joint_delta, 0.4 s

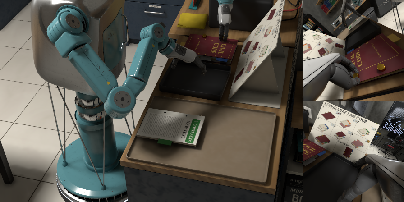R joints 56 25 -61 129 24 -96 84, 443 -20 104, 1 33 -94, 100 -3 0, 96, tips 15 -12 123, 21 106 124, 4 106 125. L joints 80 65 -84 86 115 -58 -62, 508 327 46, -1 2 -100, -32 95 2, 9, tips 15 -35 123, 24 -60 125, 6 -59 124. Torso joints 255. Base. Camera 806 -1446 1143, -27 73 -63, 95 30 -5

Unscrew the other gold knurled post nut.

R500500500501500499500500 L495432535391538347289503t500501500i500499500m500499500 B500500500
